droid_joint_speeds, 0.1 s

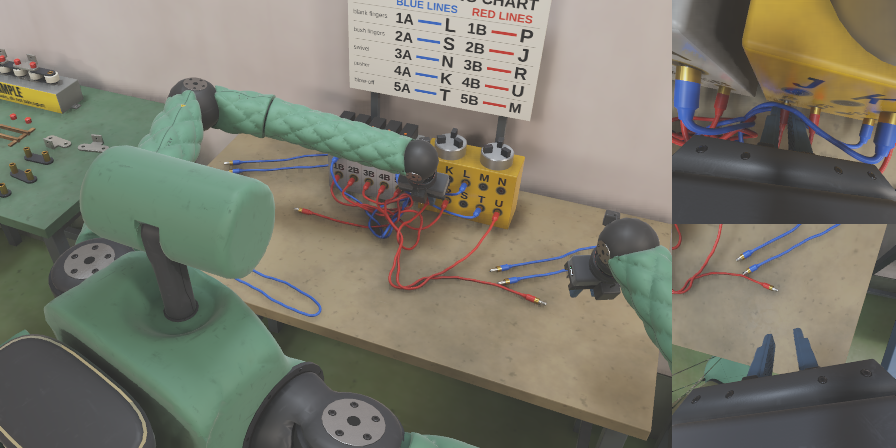R joints 74 72 -66 124 85 -75 12, 677 -328 180, 32 28 -90, 64 -76 0, 27. L joints 93 36 -104 101 60 -74 87, 874 126 56, 47 13 -87, 25 -97 -1, 12. Torso joints 630. Base. Camera -256 -527 1076, 58 49 -65, 62 -78 -3

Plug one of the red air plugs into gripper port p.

[0.00, 0.00, 0.00, 0.00, 0.00, 0.00, 0.00, 0.75, 0.00, 0.00, 0.00, 0.00, 0.00, 0.00, 0.00, 1.00, 0.000, 0.000, 0.000, 0.00]
